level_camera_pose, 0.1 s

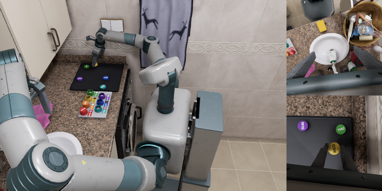R -371 971 1432, -35 94 7, 21 0 98, 40. L -378 618 533, 0 100 0, -22 0 -98, 128. Base. Camera 1918, -1 67 74, 100 1 0
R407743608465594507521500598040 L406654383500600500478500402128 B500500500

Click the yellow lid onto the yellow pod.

R408739592462593501504500600028
